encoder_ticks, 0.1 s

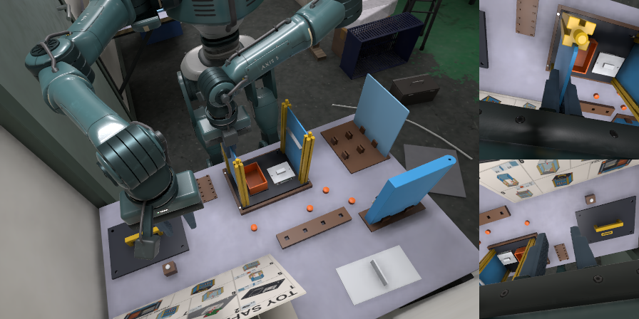R joints 93 32 -86 56 -91 96 27, 605 -275 303, 0 0 -100, -6 -100 0, 32. L joints 92 -9 -104 76 95 -76 -96, 410 -124 197, 1 0 -100, -1 100 0, 3. Torso joints 472. Base. Camera 843 -202 768, -57 13 -81, 35 93 -10
3102,2413,1069,2681,1011,3135,2355,32,3094,1951,865,2908,3128,1178,955,3,472,0,0,2048

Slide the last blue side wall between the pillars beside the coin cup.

3103,2413,1069,2681,1011,3136,2355,32,3079,1949,858,2903,3116,1186,956,0,472,0,0,2048
